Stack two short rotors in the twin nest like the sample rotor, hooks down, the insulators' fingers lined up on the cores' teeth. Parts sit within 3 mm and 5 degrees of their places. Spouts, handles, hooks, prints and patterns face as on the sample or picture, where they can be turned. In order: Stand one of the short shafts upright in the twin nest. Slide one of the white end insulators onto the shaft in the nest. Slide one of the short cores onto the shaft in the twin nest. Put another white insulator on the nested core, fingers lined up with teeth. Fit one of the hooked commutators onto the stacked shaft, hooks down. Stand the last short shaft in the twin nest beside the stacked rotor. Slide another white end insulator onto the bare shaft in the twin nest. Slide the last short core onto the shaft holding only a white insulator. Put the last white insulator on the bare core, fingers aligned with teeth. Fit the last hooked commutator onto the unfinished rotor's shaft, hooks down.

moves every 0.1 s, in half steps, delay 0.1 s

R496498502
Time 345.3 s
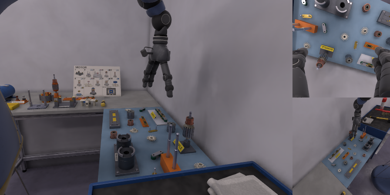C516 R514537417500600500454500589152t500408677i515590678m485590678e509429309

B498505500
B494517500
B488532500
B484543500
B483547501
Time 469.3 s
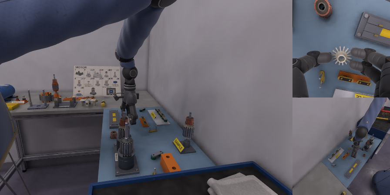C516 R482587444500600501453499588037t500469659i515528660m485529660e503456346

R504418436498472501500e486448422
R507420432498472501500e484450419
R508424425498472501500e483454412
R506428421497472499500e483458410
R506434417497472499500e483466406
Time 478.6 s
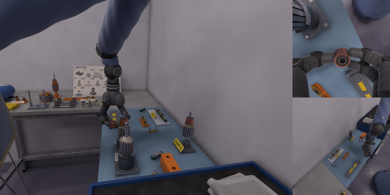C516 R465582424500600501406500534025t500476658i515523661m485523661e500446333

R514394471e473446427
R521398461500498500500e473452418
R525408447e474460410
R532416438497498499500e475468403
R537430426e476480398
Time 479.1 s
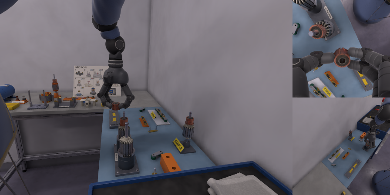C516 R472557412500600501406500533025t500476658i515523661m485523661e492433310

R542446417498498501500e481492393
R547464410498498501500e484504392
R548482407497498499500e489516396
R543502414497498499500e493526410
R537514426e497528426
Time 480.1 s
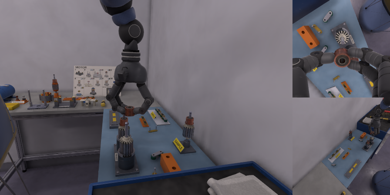C516 R488553380500600500405500531025t500476658i515523661m485523661e488438275

hold
R492500488500498500500
R489502478
R489506477
R490508480501500502500
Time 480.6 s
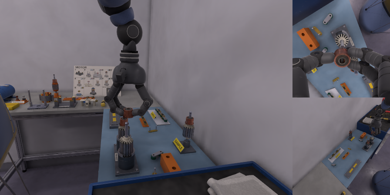C516 R487554376500600500405500530025t500476658i515523661m485523661e487440271

R491510487
R494510492
R496512497500500500500
R498514501
R496522502e511514499
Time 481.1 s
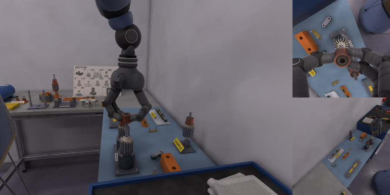C516 R486557374499600501405498530025t500476658i515523661m485523661e489443269

R496530500e511516499
R496534500e513520500
R497532499e513520500
R498518501
hold
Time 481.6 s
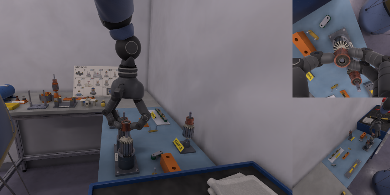C516 R486564374499600501405498530025t500476658i515523660m485523660e491445270

hold
R498506501t500518490i500484492m500484492
R498504501t500506497i500494498m500494498
R497502499t500499500i500501500m500501500
R496496500t500498500i500502500m500502500
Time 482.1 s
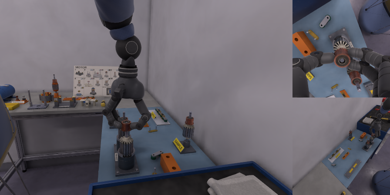C516 R486564374498600501405498530026t500475658i515523660m485524660e491445270

R496484500t500496500i500504500m500504500
R496472502499500498500
R498468501i500503500m500503500
R498472501498500496500m500501500
R498482501t500499501
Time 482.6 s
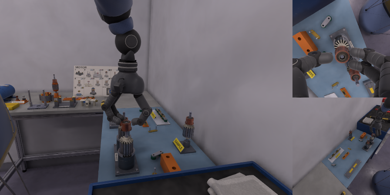C516 R486559374500600500405500530034t500471658i515527660m485528661e489443269

hold
hold
hold
Rt500509500i500491500m500491500
Rt500503499i500498499m500498499
Rt500510496i500492497m500492497
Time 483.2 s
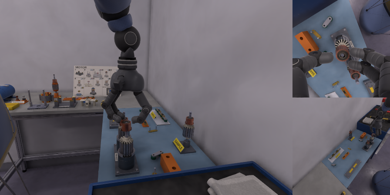C516 R487558374500600500405500530025t500476659i515523660m485523661e489442269

Rt500504500i500495500m500494500
Rt500507501i500496501m500496501
Rt500500502i500497501m500496501
Rt500502501i500496500m500496500
Rt500500499i500498499m500498499
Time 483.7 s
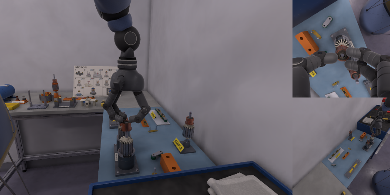C516 R487558374500600500405500530014t500481659i515518660m485517660e489442270

Rt500510494i500491496m500491496
Rt500502500i500499500m500499500
Rt500505498i500496498m500495498
Rt500497503i500502502m500503502
R498506501i500502502
R498520501e508512498
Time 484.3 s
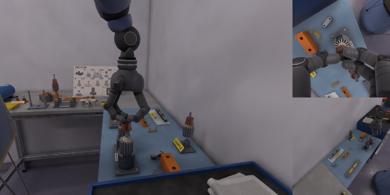C516 R487558374500600500405500530005t500486657i515513659m485513659e489442270

R496534502e514518502
R496554500e522530505
R497568499t500499503m500502503e526536507
R497566499t500501501i500501501m500501501e523534506
R497550499t500505499i500497500m500498500e520528504
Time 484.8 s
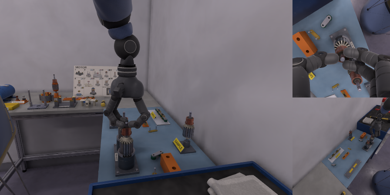C516 R487566374500600500405500530007t500484656i515514658m485513658e492446272

Rt500508497i500494499m500495499e513520500
Rt500512496i500491498m500492498
Rm500493499
Rt500507499i500497501m500496501
R491524500t500502503i500501504m500501504
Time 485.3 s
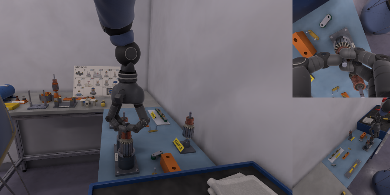C516 R488568374500600500405500530000t500492651i515505652m485505652e493447272

R491528500t500499505i500504506m500504506
R491530500t500496506i500507507m500507507
Rt500494508i500509508m500509508
hold
hold
R491514500t500492508i500511508m500511508
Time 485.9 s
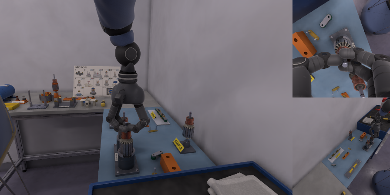C516 R487568374501600500405501530000t500491651i515504652m485504652e493447272

R491500500t500485507i500519508m500519508
R493496499t500478506i500524507m500524507
R495490498t500478505i500520504m500520504
R496454500t500480505i500521503m500521503e483480484
R496412500t500491502i500516501m500516501e466462477
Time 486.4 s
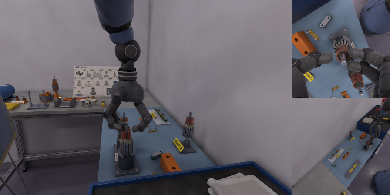C516 R487564374500600500405500530041t500466659i515530660m485529660e491445270

R494396501t500497501i500506500m500507500e462458477
R494410501m500500499e469466482
R499434503t500501499i500497500m500497500e479476488
R499458503e488486493
R498480501e495496494
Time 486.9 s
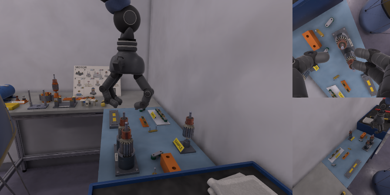C516 R487543374500600500405500530049t500464659i515535660m485535660e483436267

hold
hold
R496498502
hold
hold
R496498502
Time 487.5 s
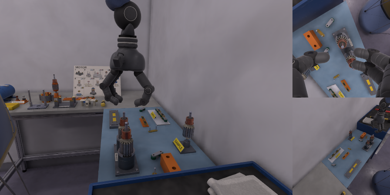C516 R487543374500600500405500530049t500464659i515535660m485535660e482435267

hold
hold
R496498502
hold
hold
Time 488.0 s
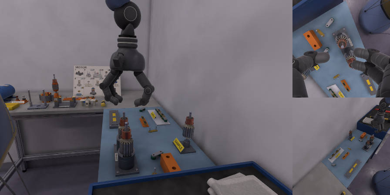C516 R487543374500600500405500530049t500464659i515535660m485535660e482435267

hold
hold
hold
hold
hold
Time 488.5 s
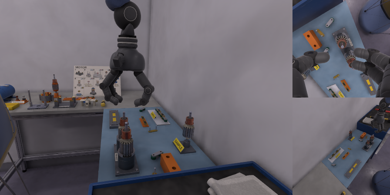C516 R487543374500600500405500530049t500464659i515535660m485535660e482435267

done
